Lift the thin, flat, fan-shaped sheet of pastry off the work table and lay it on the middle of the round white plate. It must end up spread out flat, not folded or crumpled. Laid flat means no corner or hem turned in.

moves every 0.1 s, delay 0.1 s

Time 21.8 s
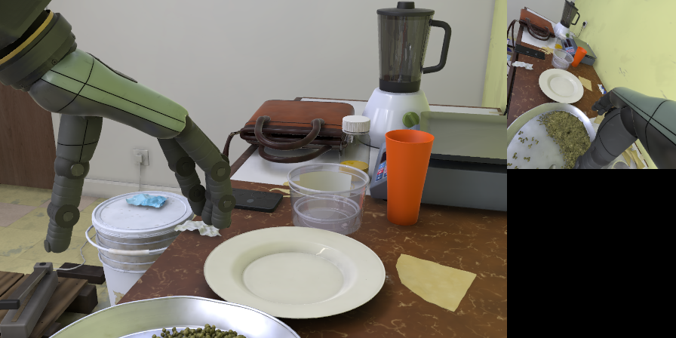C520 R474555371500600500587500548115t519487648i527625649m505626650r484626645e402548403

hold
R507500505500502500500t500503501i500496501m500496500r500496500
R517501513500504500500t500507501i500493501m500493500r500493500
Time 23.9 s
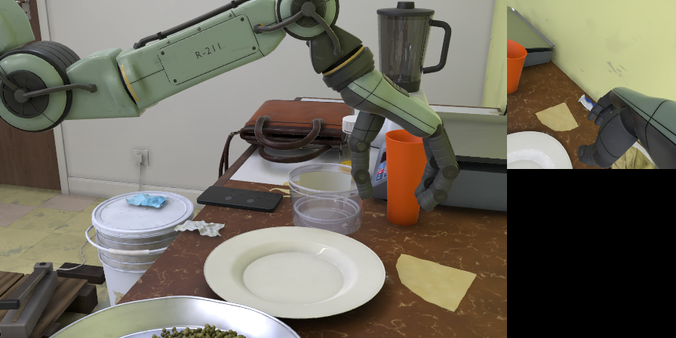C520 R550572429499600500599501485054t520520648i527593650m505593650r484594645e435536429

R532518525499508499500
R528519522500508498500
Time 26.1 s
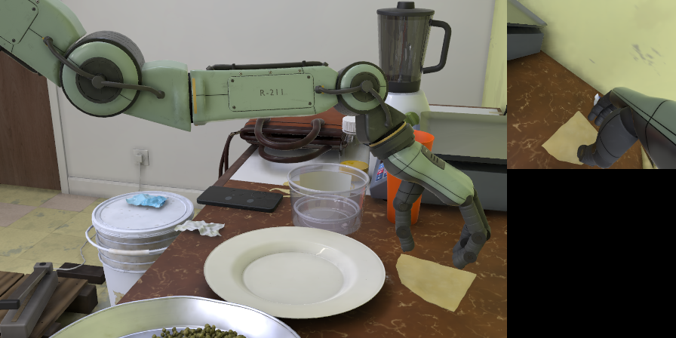C520 R568600443500600500594500467054t520520648i527593650m505593650r484594645e453535439

R502507500
R503513499
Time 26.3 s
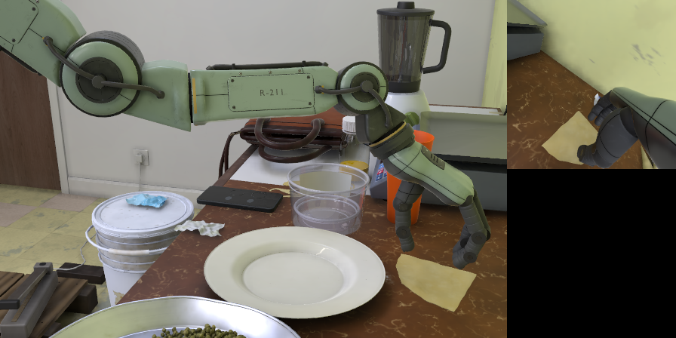C520 R568600443500600500594500467054t520520648i527593650m505593650r484594645e453535439

R502514499
R501513499
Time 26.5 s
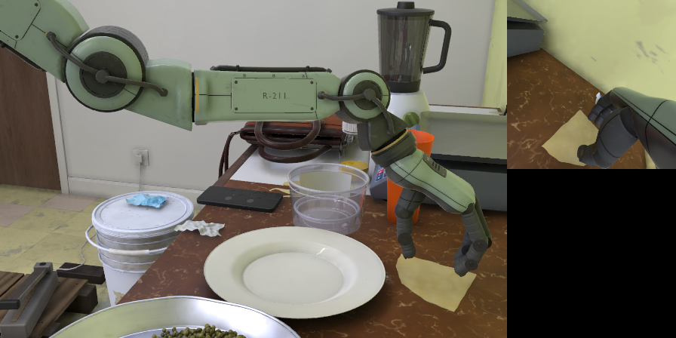C520 R569604443500600500594500467054t520520648i527593650m505593650r484594645e454533439

R500512500
R499512500
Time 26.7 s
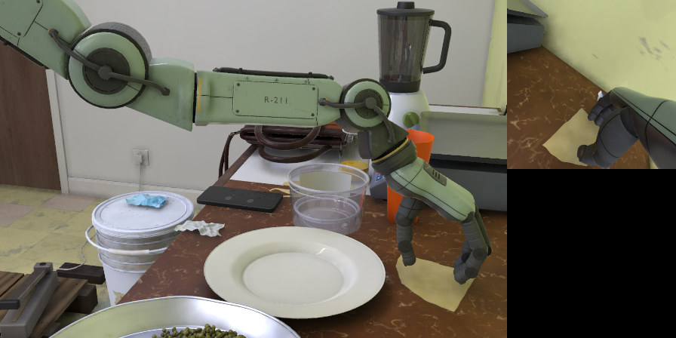C520 R569607443500600500594501467054t520520648i527593650m505593650r484594645e455532439

R500511500
R500509500
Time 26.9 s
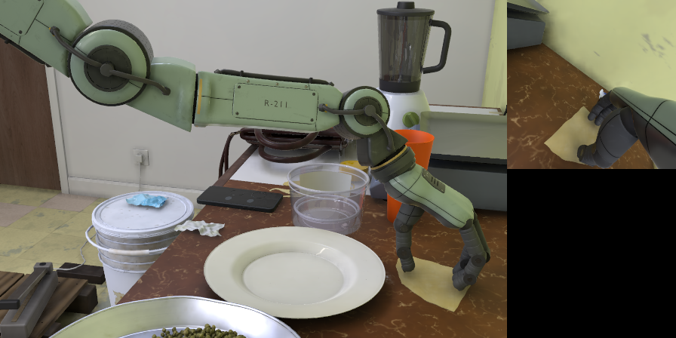C520 R569609443500600500594500467054t520520648i527593650m505593650r484594645e456531439

R500505500
hold
